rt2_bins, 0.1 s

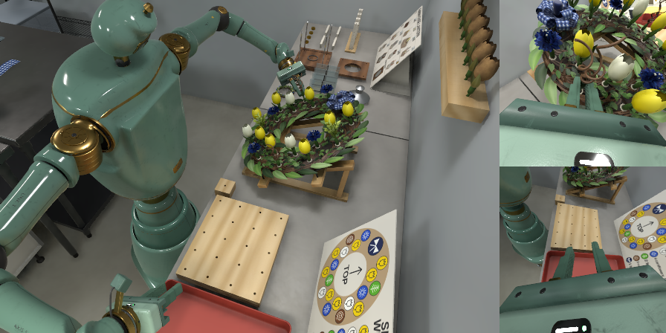R 390 -436 254, 13 81 -57, 91 13 39, 34. L 461 488 157, 66 -67 -34, -75 -58 -33, 11. Base. Camera 661 -641 971, -24 62 -75, 94 34 -1

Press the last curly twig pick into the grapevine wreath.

0 128 128 128 128 128 128 177 129 128 127 128 128 128 240 128 128 128
